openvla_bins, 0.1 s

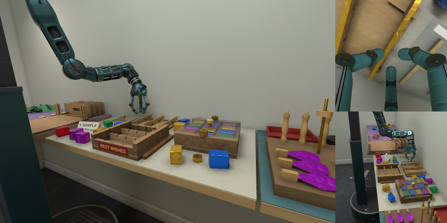R -159 -3 901, 4 98 21, -88 -6 46, 27, tips 0 -22 152, 19 11 152, -19 11 152. Base. Camera 261, -4 -98 -21

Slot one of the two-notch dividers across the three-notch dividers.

128 132 129 128 128 128 47 128 128 128 128 128 128 128 128 128 128 128 128
